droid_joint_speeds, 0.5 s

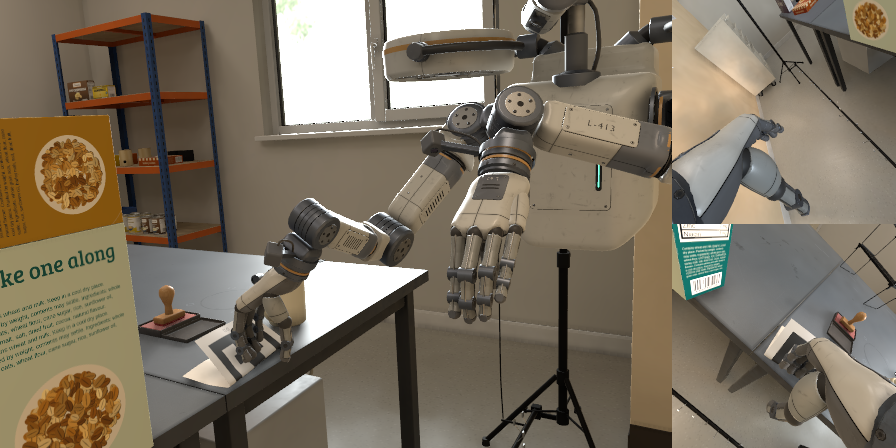R joints 34 26 -10 81 -3 -103 76, 502 -371 787, 3 9 -100, 18 -98 -8, 50, tips 15 14 125, 21 79 126, 4 80 126, -13 80 121, -28 81 110. L joints 77 13 -68 87 42 -93 64, 531 -16 930, 0 0 -100, -100 0 0, 96, tips 15 12 123, 21 -106 124, 4 -106 125, -13 -107 122, -28 -104 102. Torso joints 502. Camera 1153 202 1136, -82 -54 -17, -54 84 -7

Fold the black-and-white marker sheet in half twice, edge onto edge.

[-0.15, 0.05, 0.06, 0.26, 0.03, -0.12, -0.01, 0.48, 0.000, 0.000, 0.000, 0.000, 0.000, 0.000, 0.000, 0.000, 0.000, 0.000, 0.000, 0.000, 0.000, 0.000, 0.000, 0.00, 0.00, 0.00, 0.00, 0.00, 0.00, 0.00, 0.00, 0.000, 0.000, 0.000, 0.000, 0.000, 0.000, 0.000, 0.000, 0.000, 0.000, 0.000, 0.000, 0.000, 0.000, 0.000, 0.000]
